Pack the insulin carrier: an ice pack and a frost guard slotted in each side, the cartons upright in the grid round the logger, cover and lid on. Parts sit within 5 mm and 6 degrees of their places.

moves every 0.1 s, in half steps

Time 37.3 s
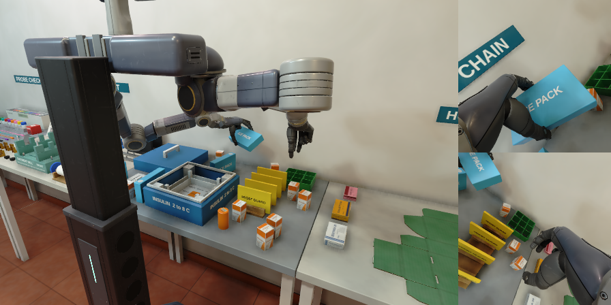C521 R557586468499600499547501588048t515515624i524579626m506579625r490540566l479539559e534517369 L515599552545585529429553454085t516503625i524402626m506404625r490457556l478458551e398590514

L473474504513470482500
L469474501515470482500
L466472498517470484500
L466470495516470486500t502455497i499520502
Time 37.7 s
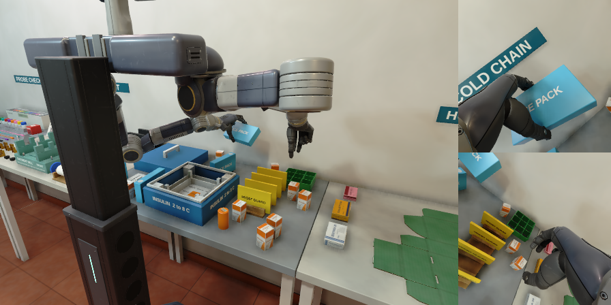C521 R557586468499600499547501588048t515515624i524579626m506579625r490540566l479539559e534517369 L510593553546575548448566446085t516503625i524403626m506404625r490457556l478458551e398598501

L463474492516470486500
L459474489518470487500
L457472489520470489500
L454472486520470489500
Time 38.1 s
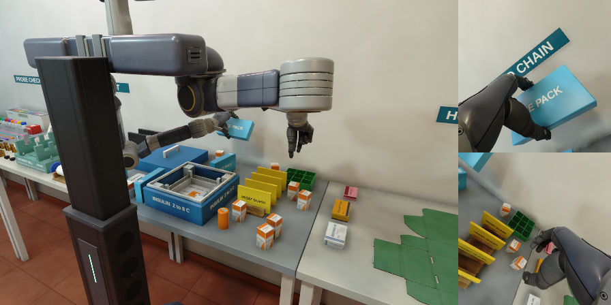C521 R557586468499600499547501588048t515515624i524579626m506579625r490540566l479539559e534517369 L501588552540563566467577446085t515503625i524403626m506404625r490457556l478458551e397601493

L450472484520470489500
L449472479520470491500
L449472479521470493500
L449474479521470493500
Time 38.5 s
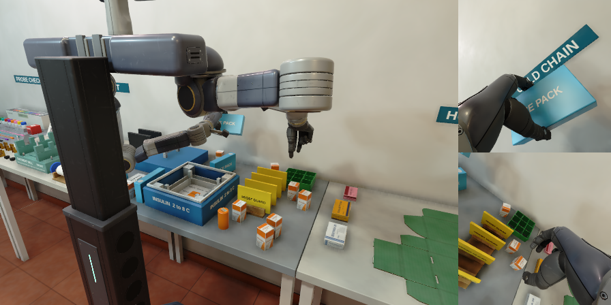C521 R557586468499600499547501588048t515515624i524579626m506579625r490540566l479539559e534517369 L490582549527550582484587453085t515503625i524403626m506404625r490457556l478458551e396602488

L448474481521470495500
L448476481521468497500t501455497m500523498
L450476484521470497500
L454476484520472499500
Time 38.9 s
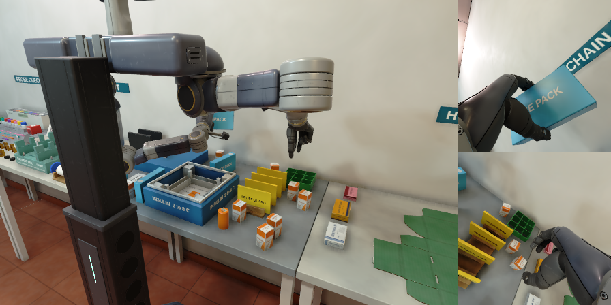C521 R557586468499600499547501588048t515515624i524579626m506579625r490540566l479539559e534517369 L479576545508535593497594465085t514503625i524403626m506404625r490457556l478458551e397603487

L460482485516476499500
L471488489512482500500
L481494495508490501500
hold
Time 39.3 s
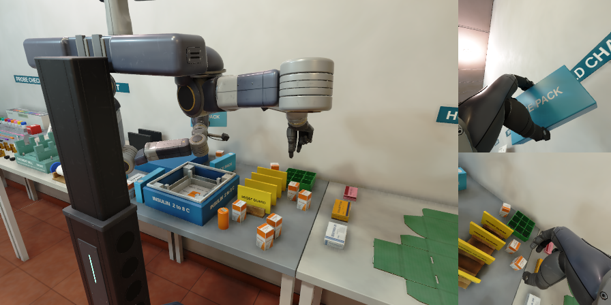C521 R557586468499600499547501588048t515515624i524579626m506579625r490540566l479539559e534517369 L472574543495526596501597474085t514503625i524403626m506404625r490457556l478458551e397602487

hold
hold
Lt504455498
hold
hold
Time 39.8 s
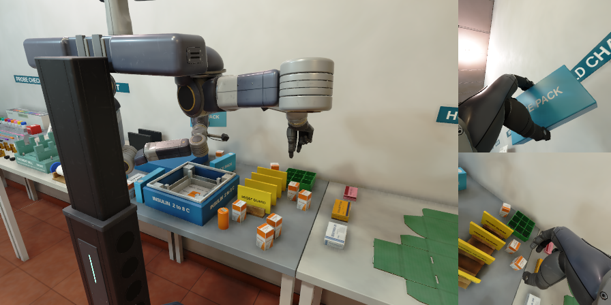C521 R557586468499600499547501588048t515515624i524579626m506579625r490540566l479539559e534517369 L472574544495526596501597474085t514504625i524403626m506404626r490457556l478458551e397602487

hold
R496482499
R496462501
R490440515500498500500 L494498499
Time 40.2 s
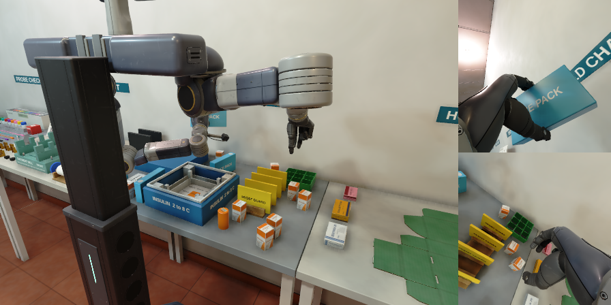C521 R557581468499600499547501588048t515515624i524579626m506579625r490540566l479539559e534516369 L472574544495526596501597474085t514504625i524403626m506404626r490457556l478458551e397602487

R483426532498496500500e519488523
R475432557496492501500e543494549
R467448580495490503500e563506575
R463466593497490504500
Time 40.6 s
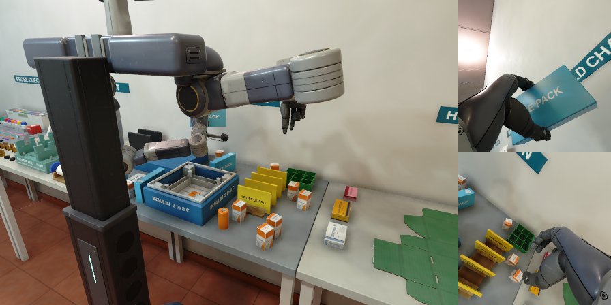C521 R552568483498600497541504591048t515515624i524579626m506579625r490540566l479539559e542514379 L472574544495526596501597474085t514504625i524403626m506404626r490457556l478458551e397603487

R460478597498490502500e560506605 Lt505454497i498519502
R458482597496488501500e553510612 L496496497
R456486596496488501500e544518617
R454486594496488501500e533522619
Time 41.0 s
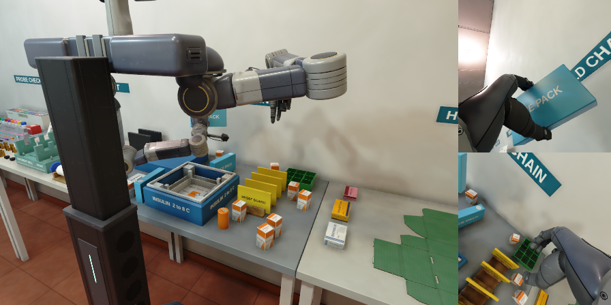C521 R543565504497600493533508594048t515515624i524579626m506579625r490540566l479539559e554516403 L472574544495526596501597474085t516504625i523403626m506405626r490457556l478458551e397603487

R452486594496488501500e523526619
R448486593496488501500e509518621 Lt502455497
R443486590496488501500
R436484585496486501500
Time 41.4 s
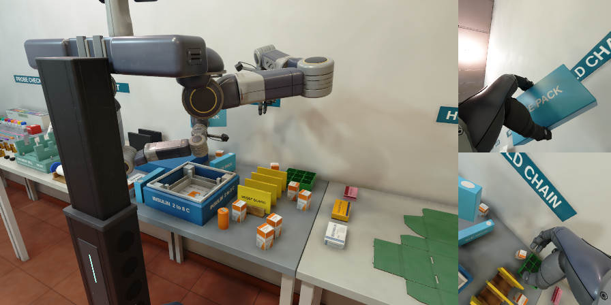C521 R532562525496599489524512596048t515515624i524579626m506579625r490540566l479539559e556519429 L472574544495526596500597474085t516504625i523403626m506405626r490457556l478458551e397603487

R429482578496484501500
R420482570496484501500e469484600
R413482563494484501500e462480595 Lt501455497i499519502
R406484552494484501500e460486585
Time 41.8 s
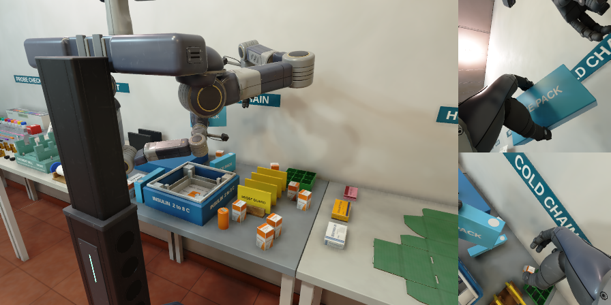C521 R515558540496598483511517598048t515515624i524579626m506579625r490540566l479539559e550515451 L472574544495526596501597474085t516504625i523403626m506405626r490457556l478458551e397603487

R402484541496484501500e455488580
R400482532494484501500e452488573
R398482528494484501500e448492569
R403484525494486501500e445492564
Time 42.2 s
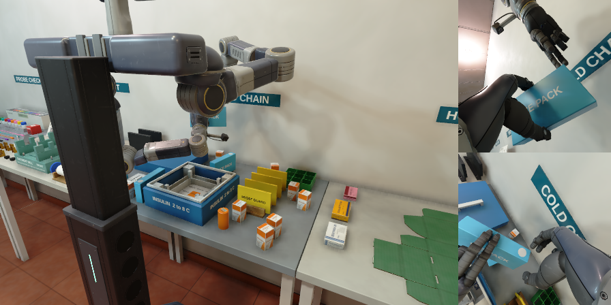C521 R493555548498597478499522597048t515515624i524579626m506579625r490540566l479539559e539513467 L472574544495526596501597474085t515504625i523403626m506404626r490457556l478458551e397602487

R411486522496486501500e446492556
R433490515496490499500
R454494509498494500500
R477498502500496500500
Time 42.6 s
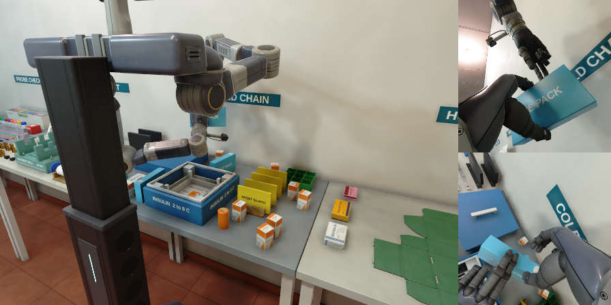C521 R480553551500597475493525596048t515515624i524579626m506579625r490540566l479539559e530511477 L472574544495526596501597474085t515504625i523403626m506404626r490457556l478458551e397602487

hold
hold
hold
hold
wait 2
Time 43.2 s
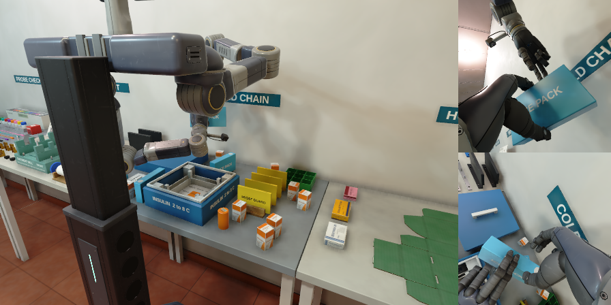C521 R480553551500597475492525596048t515515624i524579626m506579625r490540566l479539559e529511477 L472574544495526596501597474085t515504625i523403626m506404626r490457556l478458551e397602487

R499498496
hold
Lt501455497
hold
hold
